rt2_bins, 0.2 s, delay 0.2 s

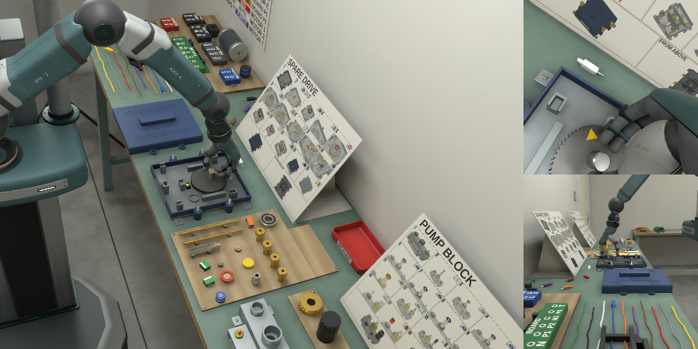R 69 545 47, -11 -41 -90, 16 89 -43, 31, tips 15 24 124, 23 70 125, 7 70 125. Base. Camera 1154 91 1109, -65 36 -67, 39 91 12

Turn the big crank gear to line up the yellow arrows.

0 130 126 128 125 127 61 172 128 128 128 128 128 128 128 128 128 128 128 128
